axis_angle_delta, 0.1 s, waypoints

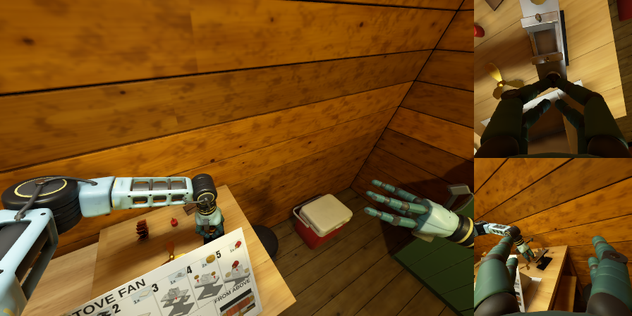R 437 -328 370, 60 80 -7, 73 -58 -37, 112, tips 19 -66 131, 19 66 131, -19 66 131, -19 -66 131. L 443 120 133, 0 0 -100, 8 -100 0, 5, tips 19 11 131, 19 -10 130, -19 -11 131, -19 11 131. Base. Camera 136 4 714, 78 5 -62, 7 -100 0

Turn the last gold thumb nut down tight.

right position: 0.1 0.0 0.0
left position: 0.2 0.8 -0.3; rotation: 0.00 0.02 -1.00 26.1; gripper: 0.7; thumb: 0.0 -0.1 0.0; index: 0.0 -0.2 0.2; middle: 0.0 0.0 0.0; ring: 0.0 0.0 0.0
base: 0.0 0.0 0.0
